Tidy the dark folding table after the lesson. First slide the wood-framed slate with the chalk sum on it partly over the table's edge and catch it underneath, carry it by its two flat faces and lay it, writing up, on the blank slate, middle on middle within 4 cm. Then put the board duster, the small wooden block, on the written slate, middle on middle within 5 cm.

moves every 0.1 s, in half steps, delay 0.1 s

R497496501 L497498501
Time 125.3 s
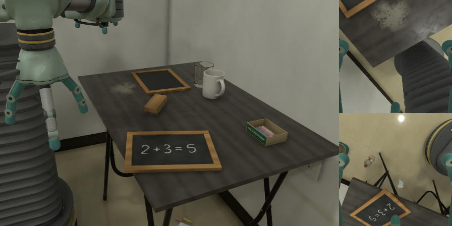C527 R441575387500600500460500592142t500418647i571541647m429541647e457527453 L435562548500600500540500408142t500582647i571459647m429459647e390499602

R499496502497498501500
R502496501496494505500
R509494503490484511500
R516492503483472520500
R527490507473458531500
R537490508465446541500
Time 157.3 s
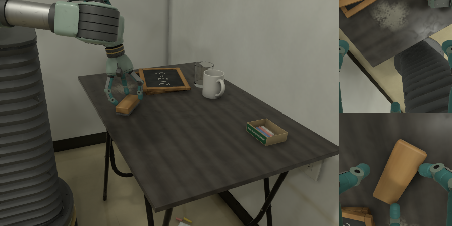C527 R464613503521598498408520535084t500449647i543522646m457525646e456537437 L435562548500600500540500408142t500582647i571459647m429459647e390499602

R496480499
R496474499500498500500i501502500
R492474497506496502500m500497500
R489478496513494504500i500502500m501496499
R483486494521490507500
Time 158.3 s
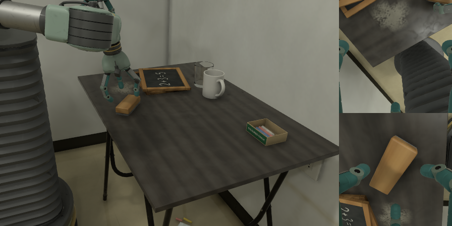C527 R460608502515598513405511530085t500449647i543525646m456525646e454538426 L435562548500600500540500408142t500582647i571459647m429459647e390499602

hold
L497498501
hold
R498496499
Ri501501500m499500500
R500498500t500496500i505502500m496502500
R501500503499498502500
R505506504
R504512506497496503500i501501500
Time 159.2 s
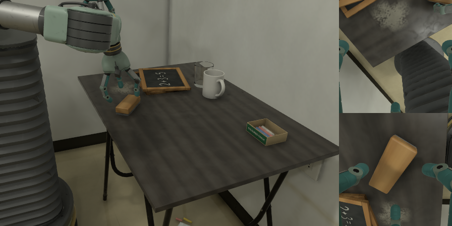C527 R461608502514598514405510529092t500446647i547527646m453527646e454538425 L435562548500600500540500408142t500582647i571459647m429459647e390499602

R505520504
R503528503
R502532501
R498534499
R498530499
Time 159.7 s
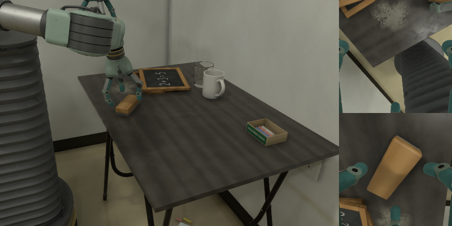C527 R462614503513598512404509528093t500445647i547527646m453527646e454542427 L435562548500600500540500408142t500582647i571459647m429459647e390499602

R497522501
R497514501
hold
hold
hold
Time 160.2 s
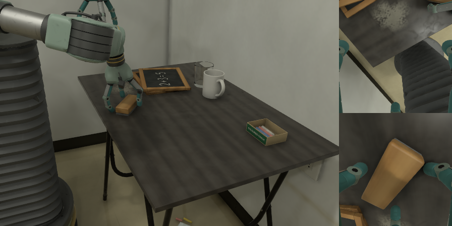C527 R462618503513598513404509528093t500445647i547527646m453527646e454544427 L435562548500600500540500408142t500582647i571459647m429459647e390499602

Rt500501500i499499500m501499500
Rt500509500i492495500m508495500
Rt500512500i489494500m511494500
Rt500511500i489494500m511494500
Rt500512500i490494500m510494500
Rt500499500i490494500m510494500
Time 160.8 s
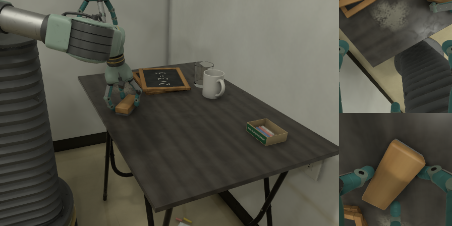C527 R462618503513598513404509528066t500458647i535521646m465520646e454544427 L435562548500600500540500408142t500582647i571459647m429459647e390499602

Rt500501500i499499500m501500500
Rt500507498i496496498m504497498
Rt500515497i492494497m508494497
Rt500515496i486491495m514491495
hold
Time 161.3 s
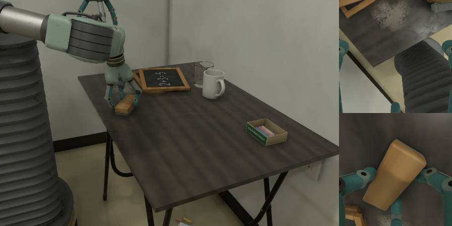C527 R462618503513598513404509528056t500460646i528519645m472519645e454544427 L435562548500600500540500408142t500582647i571459647m429459647e390499602

Rt500516496i488490496m512490496
hold
hold
R497494501
R501482504 L495498503
R504464514500498500500 L492498506
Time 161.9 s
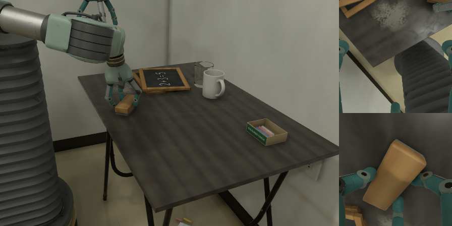C527 R462617503513598513404509528050t500460646i523518644m477519644e454544427 L435562548500600500540500408142t500582647i571459647m429459647e390499602

R514442534500496500500 L485498512
R524424556500494500500 L480498521
R536422581500490500500 L474498529
R545428601500488500500 L468498534
R549442613500488500500 L465498537
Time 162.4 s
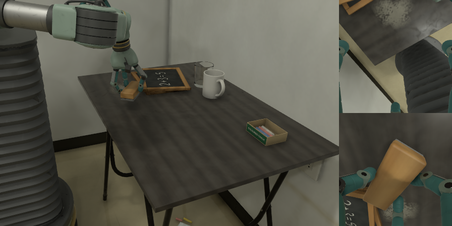C527 R467605515512598513403508523050t500460646i523518644m477519644e457536437 L431562552500600500540500408142t500582647i571459647m429459647e386499606

R552454623501488498500 L462498538
R553468625501490498500 L462498540
R555480628501490498500 L462496538
R553490627501490498500i494490497m506490497 L466496533
R551502626501488498500 L472496527
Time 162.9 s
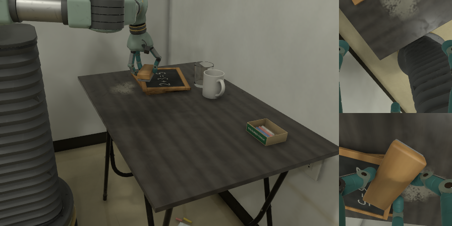C527 R479599540511598514402508516050t500460646i523518644m477519644e456535463 L424562560500600500540500408142t500582647i571459647m429459647e379499614

R545516618501488498500 L479498518
R540528608501490498500 L485498512
R529542592501492498500
R522552575501492498500 L495498503
R511556550
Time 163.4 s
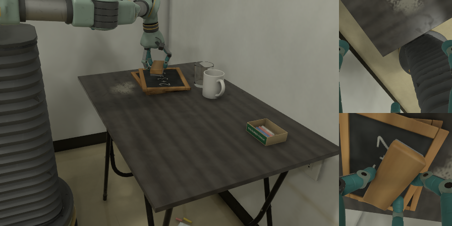C527 R487605562509599514401508508050t500460646i523518644m477519644e446541492 L421562563500600500540500408142t500582647i571459647m429459647e376499616

R504550527
R499538508m505489497
R498524499
R497512495
Ri493491497m507491497
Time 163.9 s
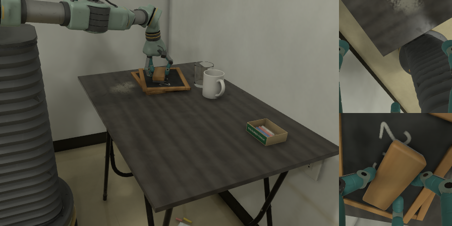C527 R488613566510598515401509507050t500460646i523518644m477518644e439545502 L421562563500600500540500408142t500582647i571459647m429459647e376499616

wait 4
L497496495
L497494495
hold
hold
hold
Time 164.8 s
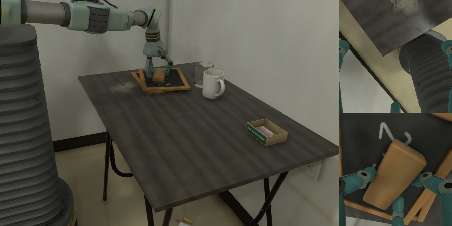C527 R488613566510598515401509507050t500460646i523519644m477519644e440545502 L421561563500600500540500408142t500582647i571459647m429459647e376499616

Ri493492497m507492497
Rt500507499i497496499m503496499
Rt500499500i501500500m499500500
Rt500498500i502500500m498500500
Rt500498500i503501500m497501500
Rt500497500i504502500m496502500
Rt500492500i513505501m487505501
Rt500487500i518507502m482507502
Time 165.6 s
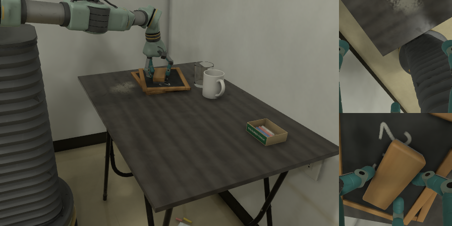C527 R488613566510598515401509507062t500454647i528521645m472522645e440545502 L421561563500600500540500408142t500582647i571459647m429459647e376499616

Rt500492500i516505502m484505502
Rt500498500i510503501m489503501
Ri505501500
hold
Ri502500500
R496490494m499500500
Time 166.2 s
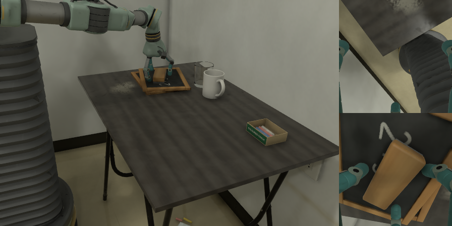C527 R488613566510598515401509507089t500447647i545527646m455527646e440545502 L421561563500600500540500408142t500582647i571459647m429459647e376499616

R496482494
R492462491
R489440488
R483418482
R473404472e540448442
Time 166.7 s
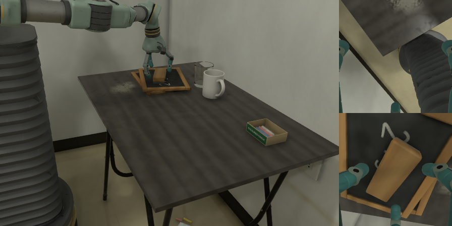C527 R487606565510598515401509507089t500447647i546526647m454527646e443542497 L421561563500600500540500408142t500582647i571459647m429459647e376499616

R462400462e543444428
R449404450e543442420
R441416443e538448416
R437430437e531452418
R441448443
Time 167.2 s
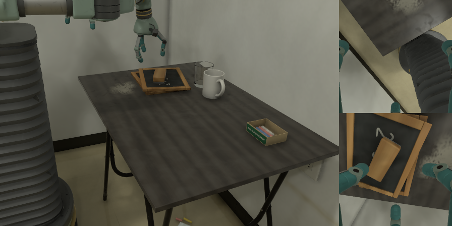C527 R478587556511598515401510507090t500447647i546526647m454527646e452530479 L421561563500600500540500408142t500582647i571459647m429459647e376499616

R452464455
R468478470 L499496497
hold
hold
hold
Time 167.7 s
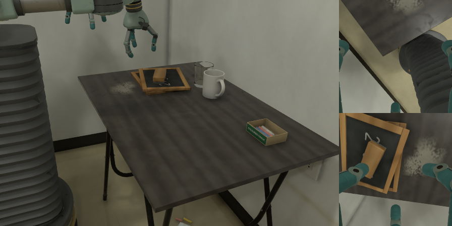C527 R471583550510598515401509507090t500447647i546526647m454527646e454526472 L421561563500600500540500408142t500582647i571459647m429459647e375499616

hold
hold
hold
hold
hold
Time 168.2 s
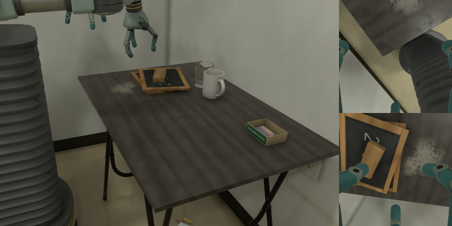C527 R472583550510598515401509507090t500447647i546526647m454527646e454526472 L421561563500600500540500408142t500582647i571459647m429459647e375499616

hold
hold
hold
hold
hold
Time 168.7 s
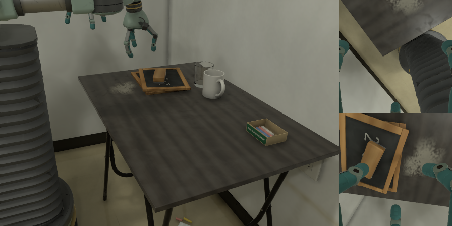C527 R472583550510598515401509507090t500447647i546526647m454527646e454526472 L421561563500600500540500408142t500582647i571459647m429459647e375499616

done
